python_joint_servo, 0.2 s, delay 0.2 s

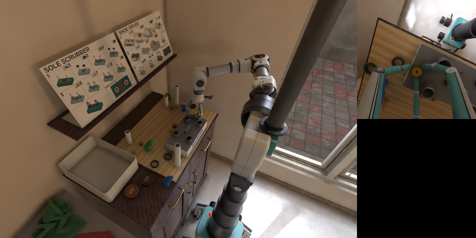R joints 65 82 -78 112 -99 80 128, 388 -379 92, 1 -1 -100, 12 99 -1, 36, tips 0 -24 200, 21 12 199, -21 12 199. Torso joints 497. Base. Camera 44 551 1019, 33 -64 -69, -89 -46 0
arm.servo_j([1.131, 1.424, -1.355, 1.956, -1.731, 1.391, 2.236])
arm.gripper.move(0.036)
arm.move_thumb(0.000, -0.024, 0.200)
arm.move_index(0.021, 0.012, 0.199)
arm.move_middle(-0.021, 0.012, 0.199)
torso.move(0.497)
base.move(0.000, 0.000, 0.000)

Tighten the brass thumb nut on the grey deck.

arm.servo_j([1.112, 1.424, -1.335, 1.958, -1.731, 1.390, 1.261])
arm.gripper.move(0.037)
arm.move_thumb(0.000, -0.025, 0.199)
arm.move_index(0.022, 0.012, 0.199)
arm.move_middle(-0.021, 0.013, 0.199)
